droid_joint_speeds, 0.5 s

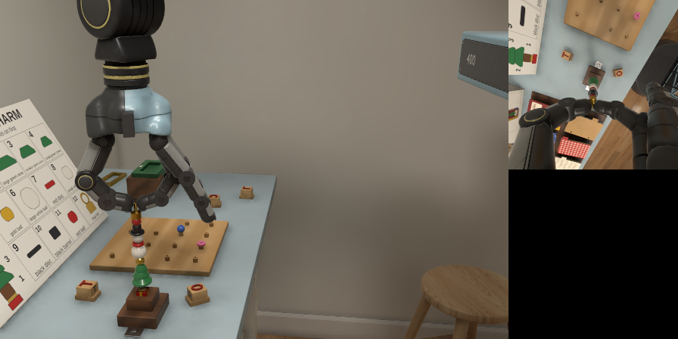R joints -38 52 -38 109 52 38 134, 681 104 979, 0 0 -100, -97 -25 0, 3, tips 0 -15 157, 30 100 175, 0 11 160, -30 100 175. Torso joints 680. Base. Camera 482 778 1261, 4 -95 -31, -100 -4 0

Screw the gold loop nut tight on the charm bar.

[0.01, 0.00, 0.01, 0.00, -0.01, 0.00, -0.03, 0.86, 0.000, -0.014, 0.002, 0.000, 0.041, -0.031, 0.000, 0.017, 0.000, 0.000, 0.041, -0.029, 0.000, 0.000, 0.000, 0.000]
